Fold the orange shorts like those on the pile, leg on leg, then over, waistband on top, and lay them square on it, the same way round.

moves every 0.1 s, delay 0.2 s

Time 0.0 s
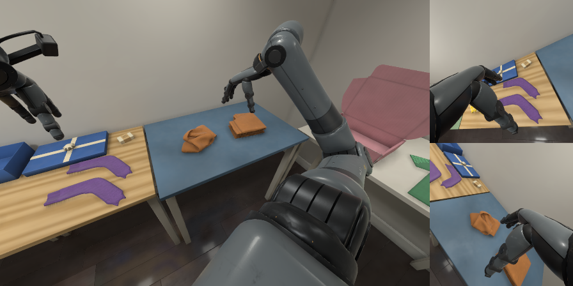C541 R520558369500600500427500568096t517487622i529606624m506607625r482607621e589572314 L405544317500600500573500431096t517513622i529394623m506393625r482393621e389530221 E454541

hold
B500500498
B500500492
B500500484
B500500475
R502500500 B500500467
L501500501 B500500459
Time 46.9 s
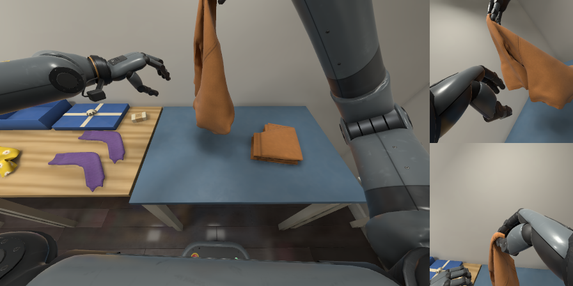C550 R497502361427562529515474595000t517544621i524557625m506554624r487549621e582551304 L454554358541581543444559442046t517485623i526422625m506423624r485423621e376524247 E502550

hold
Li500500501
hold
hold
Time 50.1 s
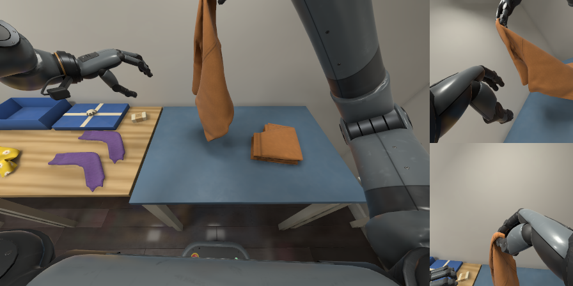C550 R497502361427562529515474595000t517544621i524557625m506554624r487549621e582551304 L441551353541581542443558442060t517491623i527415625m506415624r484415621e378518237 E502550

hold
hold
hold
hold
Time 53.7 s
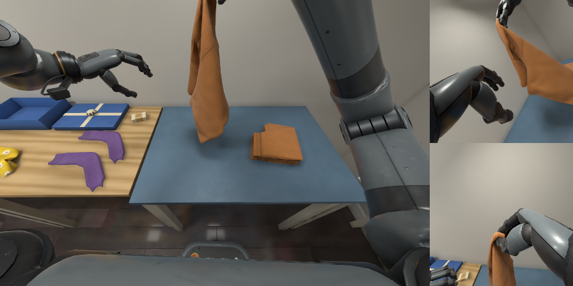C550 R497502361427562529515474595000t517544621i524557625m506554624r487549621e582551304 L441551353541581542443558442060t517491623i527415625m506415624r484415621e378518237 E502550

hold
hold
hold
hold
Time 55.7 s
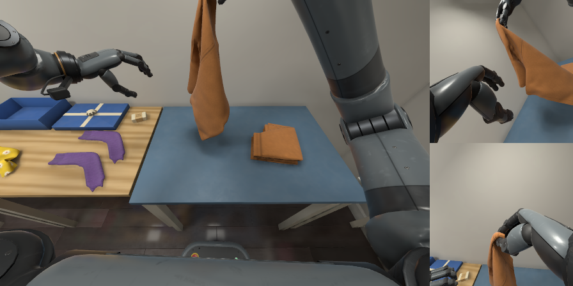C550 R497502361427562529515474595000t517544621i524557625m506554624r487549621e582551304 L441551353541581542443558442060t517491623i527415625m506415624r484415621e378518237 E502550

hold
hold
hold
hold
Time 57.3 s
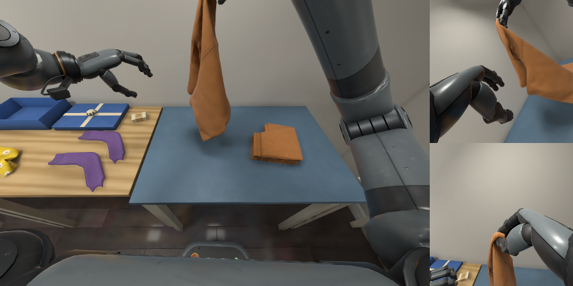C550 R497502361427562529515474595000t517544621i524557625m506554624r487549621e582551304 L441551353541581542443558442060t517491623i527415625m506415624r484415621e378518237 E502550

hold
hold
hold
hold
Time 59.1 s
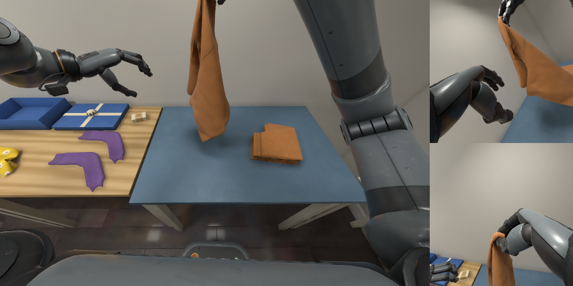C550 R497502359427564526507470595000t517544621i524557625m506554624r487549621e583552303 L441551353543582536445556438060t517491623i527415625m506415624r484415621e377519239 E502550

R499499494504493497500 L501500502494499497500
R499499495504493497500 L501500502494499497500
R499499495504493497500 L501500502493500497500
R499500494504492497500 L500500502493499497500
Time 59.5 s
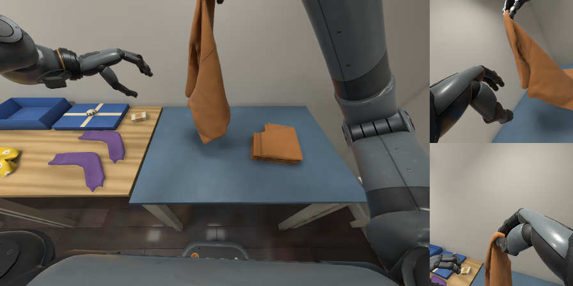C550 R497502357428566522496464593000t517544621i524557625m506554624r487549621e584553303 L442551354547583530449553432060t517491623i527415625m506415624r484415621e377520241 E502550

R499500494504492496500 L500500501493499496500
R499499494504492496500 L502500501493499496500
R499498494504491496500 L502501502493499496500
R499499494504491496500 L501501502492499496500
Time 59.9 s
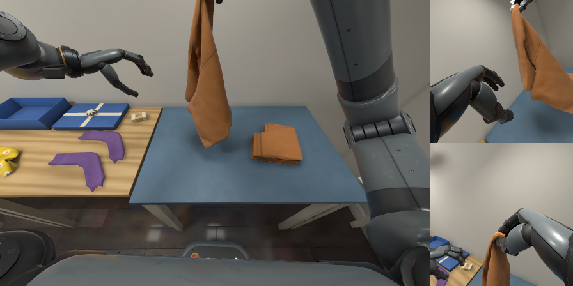C550 R496502355429568518485460590000t517544621i524556625m506554624r487549621e585553303 L442551354551583522452548427060t517491623i527415625m506415624r484415621e377521244 E502550

R499499494505491496500 L501501502492499496500
R499499494505491496500 L501500502492499496500
R499499494505490496500 L502501501492500496500
R499499494505490496500 L502501501492499496500
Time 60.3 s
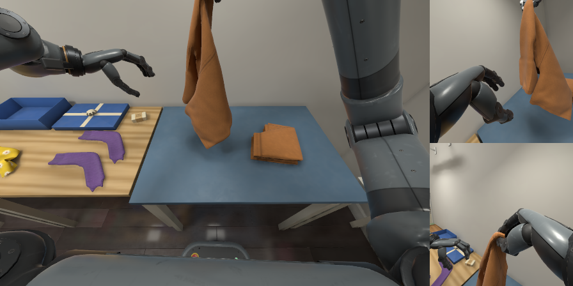C550 R496502352431571514470455584000t517544621i524556625m506554624r487549621e585553302 L443551355555582513456542421060t517491623i527415625m506415624r484415621e376523247 E502550

R499499495505490496500 L501501502492499496500
R499499495505491496500 L502501502492499496500
R499499495505491496500 L502502502492498495500
R500499495506491496500 L502502501492497493500
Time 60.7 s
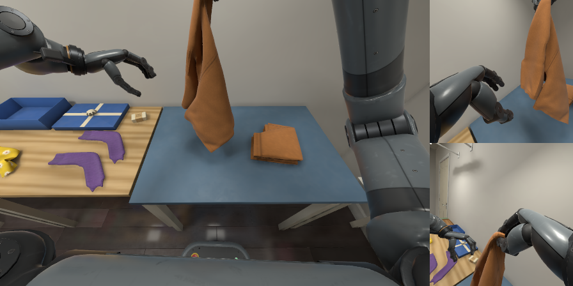C550 R495502350434574510456451575000t517544621i524556625m506554624r487549621e585553303 L443552355560580503459535416060t517491623i527415625m506415624r484415621e376525250 E502550

R500499495506492497500 L502502500493496492500
R500500494506492499500 L501502500494496492500
R500500494506492499500 L502503500493495492500
R500500496506493499500 L502503501494495492500
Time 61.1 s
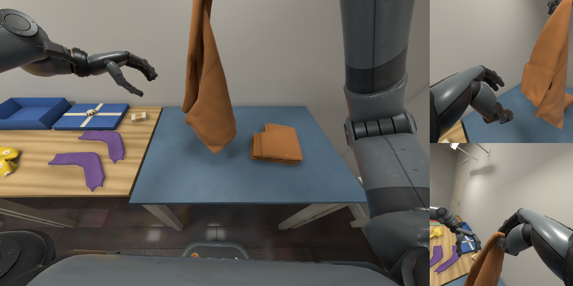C550 R495502347437577508444447564000t517544621i524556625m506554624r487549621e584553303 L445553355568573498467529410060t517491623i527415625m506415624r484415621e376526251 E502550

R500499498504496499500 L501502500496497495500
L500500500
R500499499
hold
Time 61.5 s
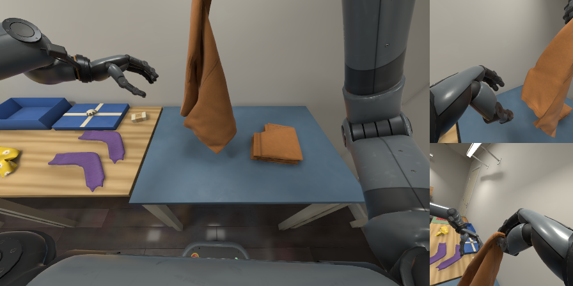C550 R495502346437577509439444555000t517544621i524556625m506554624r487549621e584554303 L445553356575566496474524407060t517491623i527415625m506415624r484415621e376526251 E502550

hold
hold
hold
R500499498502497499500 L502501500498498497500
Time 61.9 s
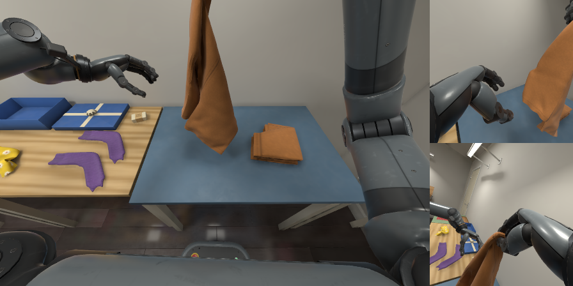C550 R495502346437577509439444555000t517544621i524556625m506554624r487549621e584554303 L445553356575566496474524407060t517491623i527415625m506415624r484415621e376526251 E502550

R500500496505494499500 L503503500496496493500
R500500495506492499500 L503504500495495492500
R500500495506492499500 L503504500494495492500
R500499496506493499500 L503504499494496492500
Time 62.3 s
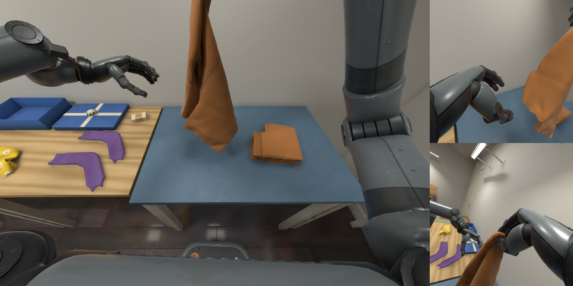C550 R495502345437577509435442549000t517544621i524556625m506554624r487549621e583554303 L446554356579561497479522405060t517491623i527415625m506415624r484415621e376526250 E502550

R500499497505494498500 L503503499494496492500
R500500497505494498500 L503503499494496493500
R500500496505494499500 L503503500495496493500
R500499496505494499500 L504503499495496493500e498506498
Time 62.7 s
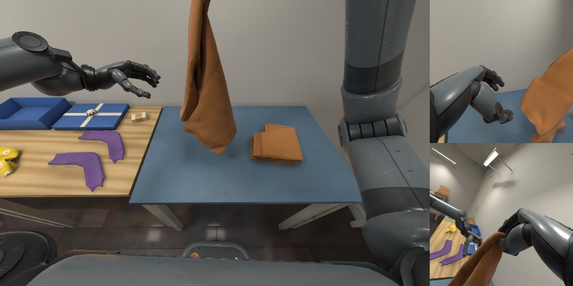C550 R495502343438578509429440537000t517544621i524556625m506554624r487549621e582554304 L448555356586551497488515402060t517491623i527415625m506415624r484415621e376526250 E502550

R500499497505494499500 L504503499495496493500e497510497
R500499497505494499500 L503504499495497494500e498508499
R500500498504494499500 L502503499496497494500e498507498
R501500498504495499500 L503502499496497494500
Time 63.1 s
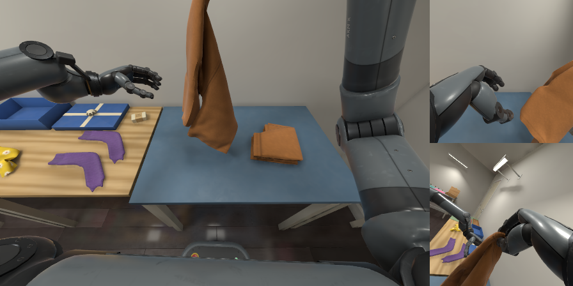C550 R495502342438578509426438526000t517544621i524556625m506554624r487549621e581555304 L450556356591542499495509401060t517491623i527415625m506415624r484415621e375529249 E502550

R501499498504495499500 L502504499496497495500
R501499498504495499500 L503502500496497495500
R500499498503496499500 L502502499496497496500
L501501499
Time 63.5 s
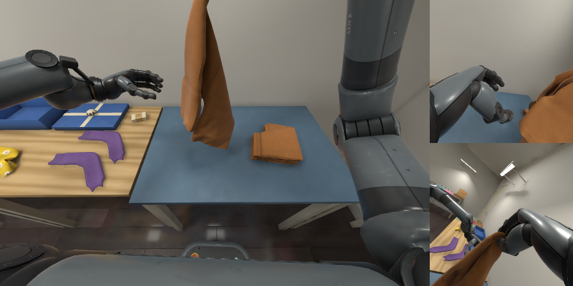C550 R495502341439579509423438516000t517544621i524556625m506554624r487549621e580554305 L451557356594534501499503400060t517491623i527415625m506415624r484415621e374530249 E502550

L501501500500500499500
L501500500
R501500500
hold
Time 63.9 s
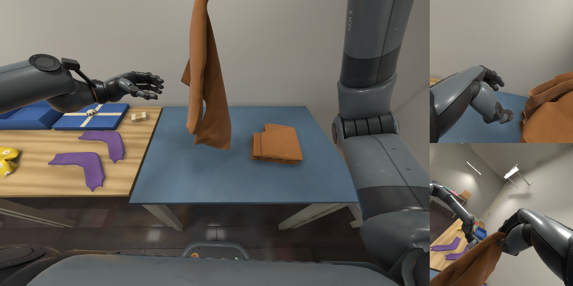C550 R495502341439579509422439513000t517544621i524556625m506554624r487549621e579554305 L451558356595531501501501400060t517491623i527415625m506415624r484415621e374531249 E502550

hold
hold
hold
hold
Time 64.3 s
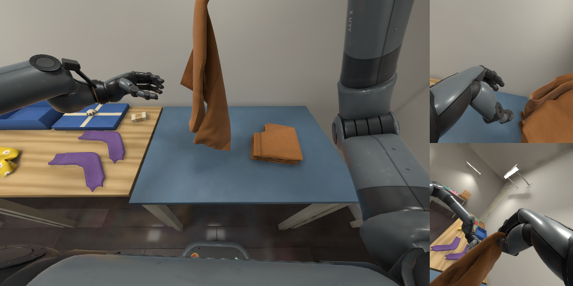C550 R495502341439579509422439513000t517544621i524556625m506554624r487549621e580554305 L451558356595531501501501400060t517491623i527415625m506415624r484415621e374531249 E502550

R500500500501500500500
hold
hold
hold
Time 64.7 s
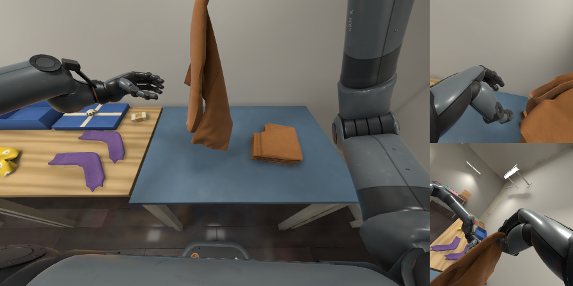C550 R495502341439579510422438513000t517544621i524556625m506554624r487549621e580554305 L451558356595531501501501400060t517491623i527415625m506415624r484415621e374531249 E502550

hold
hold
hold
hold
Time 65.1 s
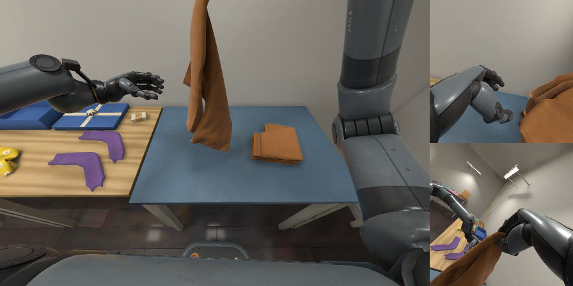C550 R495502341439579510422438513000t517544621i524556625m506554624r487549621e580554305 L451558356595531501501501400060t517491623i527415625m506415624r484415621e374531249 E502550

hold
hold
hold
hold
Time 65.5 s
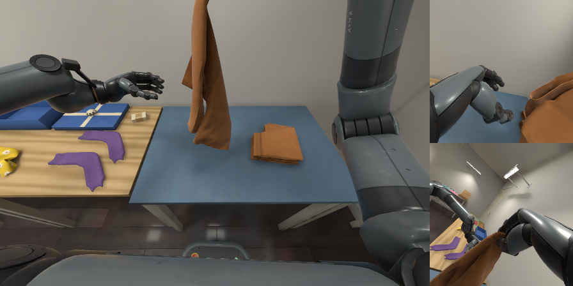C550 R495502341439579510422438513000t517544621i524556625m506554624r487549621e580554305 L451558356595531501501501400060t517491623i527415625m506415624r484415621e374531249 E502550

hold
hold
hold
hold
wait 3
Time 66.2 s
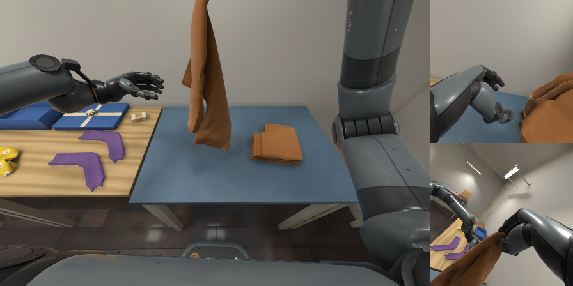C550 R495502341439579510422438513000t517544621i524556625m506554624r487549621e580554305 L451558356595531501501501400060t517491623i527415625m506415624r484415621e374531249 E502550

hold
hold
hold
hold
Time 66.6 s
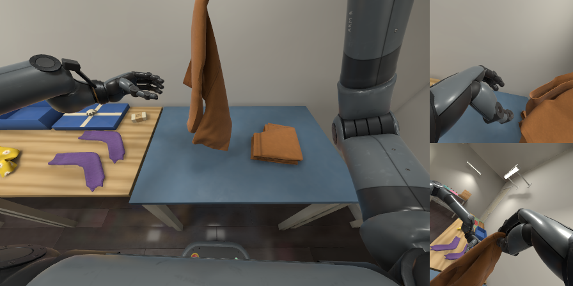C550 R495502341439579510422438513000t517544621i524556625m506554624r487549621e580554305 L451558356595531501501501400060t517491623i527415625m506415624r484415621e374531249 E502550

hold
hold
hold
hold
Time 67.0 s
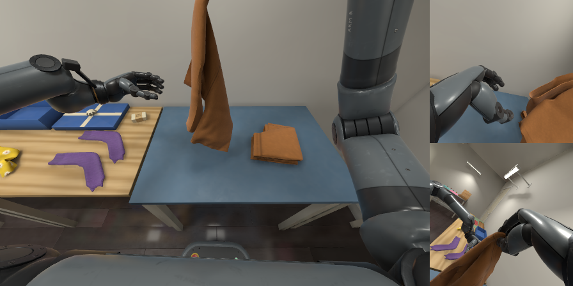C550 R495502341439579510422438513000t517544621i524556625m506554624r487549621e580554305 L451558356595531501501501400060t517491623i527415625m506415624r484415621e374531249 E502550

L503497500t500499500i500501500m500501500r500501500
L507495500500501501500t500497500i500503500m500503500r500503500e499505502
L510493501t500495500i500502500m500501500e499507504
L511492501500501501500t500489500i500505500m500502500r500504500e499506504
L512491501500502501500t500499500i500501500m500501500e499507505
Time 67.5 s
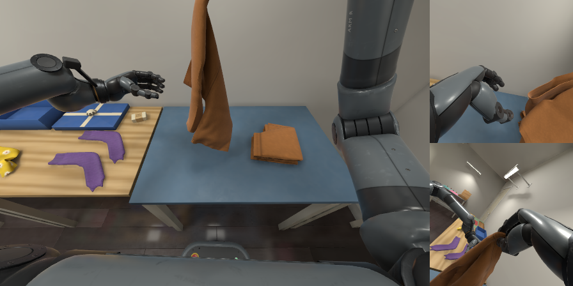C550 R495502341439579510422438513000t517544621i524556625m506554624r487549621e580554305 L453556356595532500500501400057t517490623i527417625m506417624r484417621e374533249 E502550

L512491501t500492500i500506500m500504500r500504500e500507507
L513491501500502500500t500501500i500502500m500502500r500502500
L513491501500502501500t500498500i500504500m500505500r500503500
L512491501t500498500m500501500
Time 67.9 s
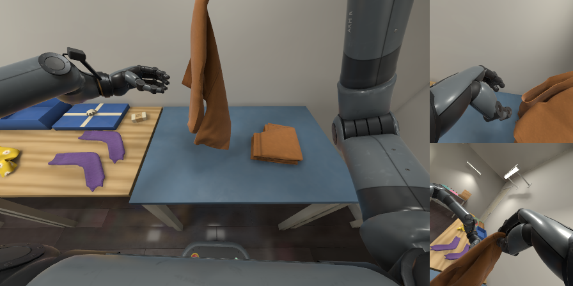C550 R495502341439579510422439513000t517544621i524556625m506554624r487549621e580554305 L458553356595533498498500400047t517483623i526421625m506419625r485421621e374535252 E502550

L511492501500501501500t501491499i500506499m500503499r500503500
L510493501t500499500i500502500m500503500
L508494501500501500500t500494500i500505500
L505496500t499504501i500499501m500501501r500501500
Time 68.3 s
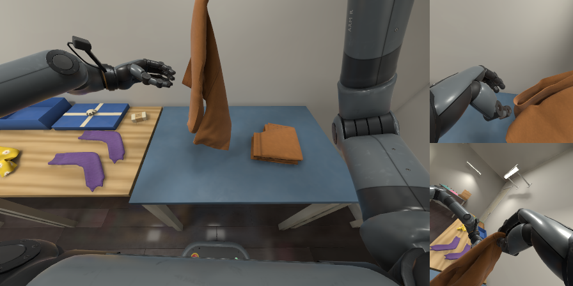C550 R495502341439579510422438513000t517544621i524556625m506554624r487549621e579554305 L463549357594534496495500400038t517478623i526425624m506422624r485423621e374536256 E502550

Li500499500m500501500
hold
R500499499
L500500500
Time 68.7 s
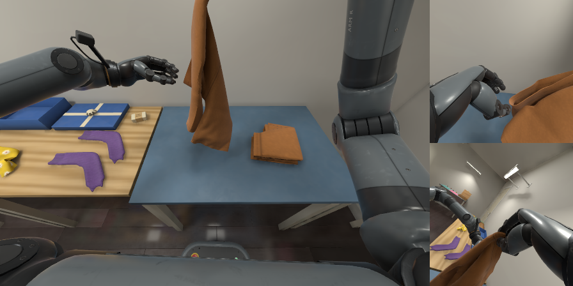C550 R495502341439579510422439513000t517544621i524556625m506554624r487549621e580554305 L465548357594534495495500400039t517481624i526426625m506424625r485425621e374536256 E502550

L503500500
L507500499500501501500m500501500
L510500499
L511500499500501501500
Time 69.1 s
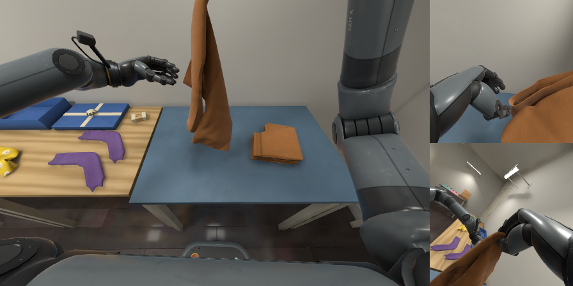C550 R495502341439579510422439513000t517544621i524556625m506554624r487549621e580554305 L466548357594535495494500400040t516481624i526425625m506425624r485425621e375537257 E502550

L512501499500501501500
L512501499500501501500t500499500r500501500
L512500499500501501500i500501500
L511500499500501501500
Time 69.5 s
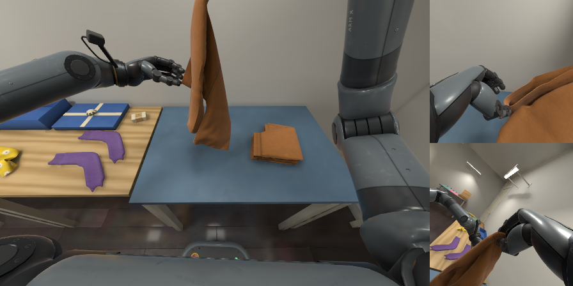C550 R495502341439579510422439513000t517544621i524556625m506554624r487549621e580554305 L471548356593536493493500400040t516482624i526425625m506425624r485425621e375537260 E502550

L510501499500501501500
L508500499500501501500
L504500499
hold
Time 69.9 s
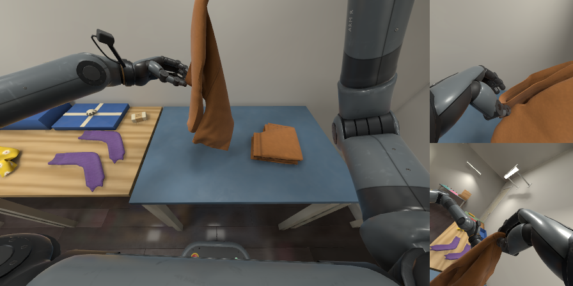C550 R495502341439579510422439513000t517544621i524556625m506554624r487549621e580554305 L475549356592537491491499400039t516481624i526426625m506425624r485425621e376538263 E502550

hold
hold
hold
hold
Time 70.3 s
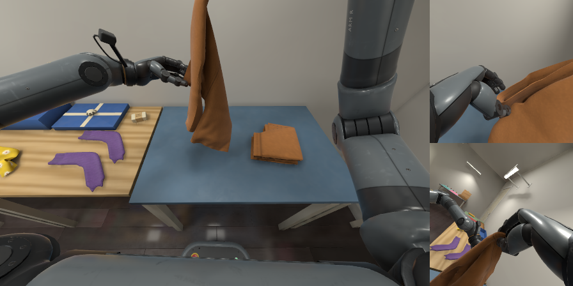C550 R495502341439579510422438513000t517544621i524556625m506554624r487549621e580554305 L476549356592537491491499400039t516481624i526426625m506425624r485425621e376538263 E502550

Lt500496500i500503500m500503500r500503500
Lt500494500i500504500m500505500r500505500
Li500504500
Lt500495500i500504500m500505500r500505500
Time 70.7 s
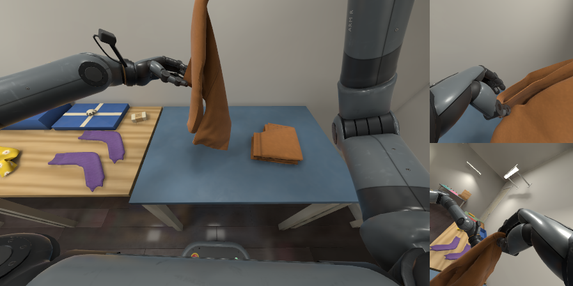C550 R495502341439579510422438513000t517544621i524556625m506554624r487549621e580554305 L476549356592537491491499400033t516478624i526428625m506428624r485428621e376538263 E502550

Lt500495500i500504500m500505500r500505500
Lt500495500i500504500m500505500r500505500
Lt500495500i500504500m500505500r500505500
Lt500495500i500504500m500505500r500505500
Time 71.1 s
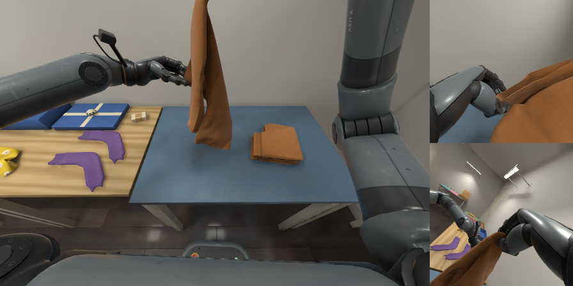C550 R495502341439579510422438513000t517544621i524556625m506554624r487549621e580554305 L476549356592537491491499400022t517472624i525433625m506434624r486434621e376538263 E502550

Lt500495500i500504500m500505500r500505500
Lt500495500i500505500m500505500r500505500
Lt500494500i500505500m500505500r500505500
Lt500494500i500505500m500505500r500505500
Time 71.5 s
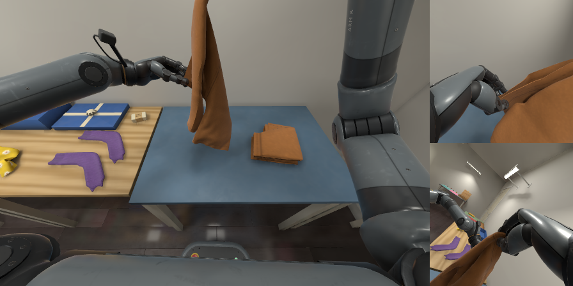C550 R495502341439579510422438513000t517544621i524556625m506554624r487549621e580554305 L476549356592537491491499400011t517466624i525438625m506440625r486440621e376538263 E502550

Lt500494500i500505500m500505500r500505500
Lt500494500i500505500m500505500r500505500
Lt500494500i500505500m500505500r500505500
Lt500492499i499506500m500506500r500505500
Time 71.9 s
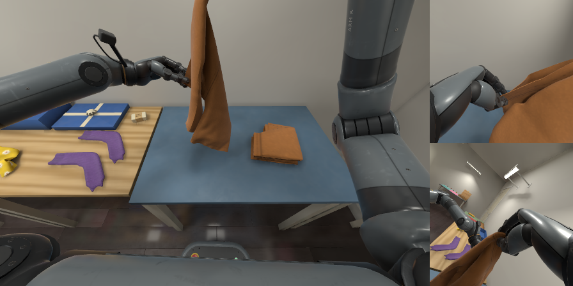C550 R495502341439579510422438513000t517544621i524556625m506554624r487549621e580554305 L476549356592537491491499400001t517461625i524443625m506445625r487446621e376538263 E502550

Lt500495499i499507499m500507499r500505500
Li499508498m500507498
Lt502485496i499508497m500506497
Lt504470489i499514494m500509495
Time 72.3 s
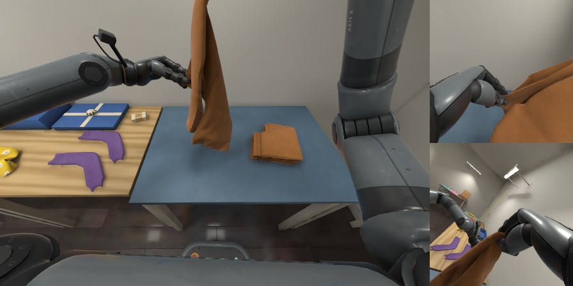C550 R495502341439579510422438513000t517544621i524556625m506554624r487549621e580554305 L476549356592537491491499400000t516463626i524447626m506448626r487452621e376538263 E502550

Lt506459481i498520490m500512493
Lt506458479i498523489m500513492
hold
Li498522489
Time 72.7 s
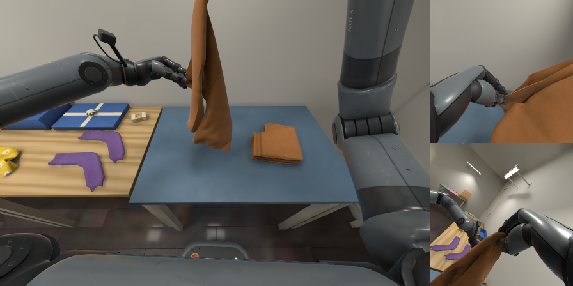C550 R495502341439579510422439513000t517544621i524556625m506554624r487549621e580554305 L476549356592537491491499400000t515459625i524446625m506447626r487452621e376538263 E502550

hold
hold
hold
hold
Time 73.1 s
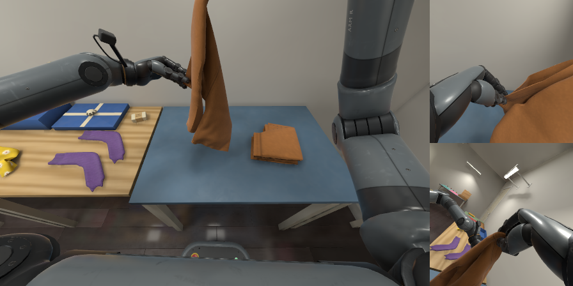C550 R495502341439579510422439513000t517544621i524556625m506554624r487549621e580554305 L476549356592537491491499400000t515458625i524446625m506447626r487452621e376538263 E502550

hold
R498499499 L499499502502501502500
R496500498500499499500 L498498505503503504500
R494500497 L497496506503504505500
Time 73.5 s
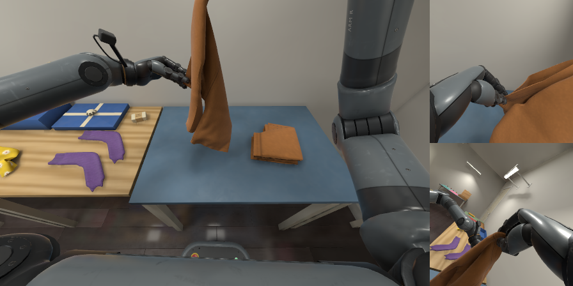C550 R495502341439579510422438513000t517544621i524556625m506554624r487549621e579554305 L476549356592539491490500400000t515458625i524446625m506447626r487452621e376539263 E502550

R494501497 L496496506503504505500
R494501496500499499500 L496496506503505505500
R493501496 L496496505503505505500
R492501496500499499500 L496495506504505505500t507461480
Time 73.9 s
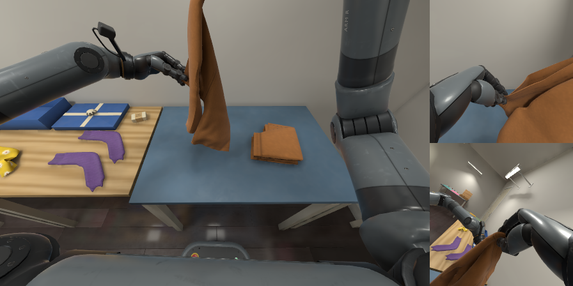C550 R492503339441580509421440511000t517544621i524556625m506554624r487549621e578554305 L474547359587547486483504402000t515458625i524446625m506446626r487452621e377541267 E502550

R492501496500499499500 L496495506504505506500
R492502496500499499500 L496495506504506506500
R492502496500499499500 L496495507504506506500
R491503496500499498500 L495495507505506507500
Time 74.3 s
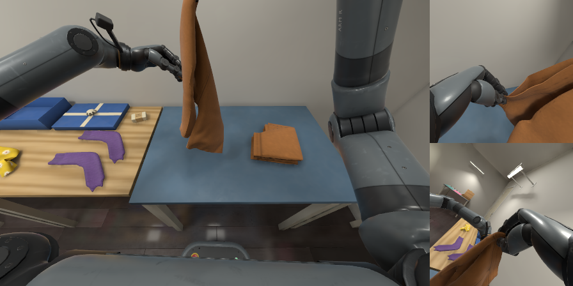C550 R489503338441581508420441511000t517544621i524556625m506554624r487549621e577553306 L472546361583554483475508403000t515458625i524446625m506446626r487452621e379544272 E502550

R491503495499499498500 L495495507505506507500
R491503495499498499500 L495494507505506507500
R490504495500498499500 L495494506505506507500
R490504496 L495494506505506507500
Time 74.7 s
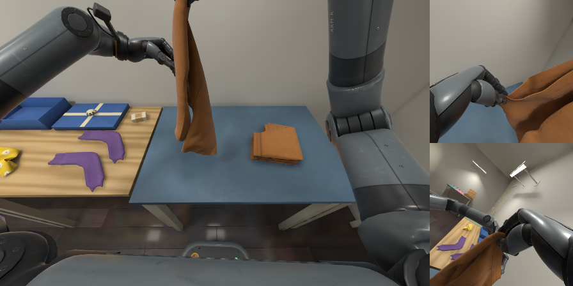C550 R485505336443582506418443509000t517544621i524556625m506554624r487549621e575553307 L469544364575563480466511407000t515458625i524446625m506446626r487452621e382545277 E502550

R489504495500499498500 L495494507505507507500
R489504495 L494494507505507508500
R488505495500498498500 L494494506505507508500
R489505495 L495494506505507508500
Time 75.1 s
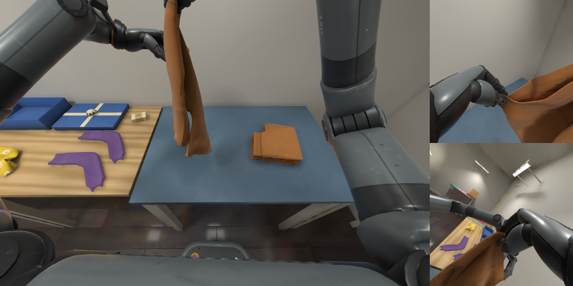C550 R480507334445583505417445508000t517544621i524556625m506554624r487549621e573552307 L467542367565572478455514412000t515458625i524446625m506446626r487452621e385544282 E502550

R489505495500499499500 L495494506505507508500
R488505496500499499500 L494494505506507507500
R488505496500499498500 L494494505507507506500e506494506
R488506495 L494494505508507506500
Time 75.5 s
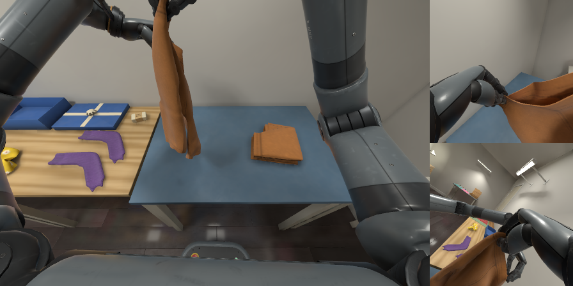C550 R475509332447585504416447506000t517544621i524556625m506554624r487549621e570552308 L464540370554581478444515418000t515458625i524446625m506446626r487452621e389543287 E502550

R488507494500500498500 L494494505508507505500
R488507495500500498500 L494494504508507505500
R487507495500500498500 L494494503507507505500
R487508495 L493494503507507505500
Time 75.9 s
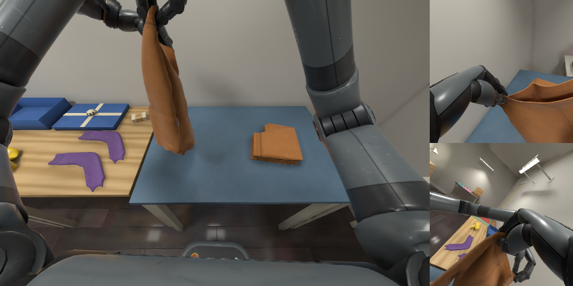C550 R470513330449586504414449506000t517544621i524556625m506554624r487549621e568552308 L461538372545587482435519427000t515458624i524446625m506446626r487452621e392541290 E502550

R488509495500500499500 L493494503508507505500
R488509495500500498500 L494494503508507504500
R488509495500500498500 L494494503507507504500
R488509495500500498500 L494495503507507505500
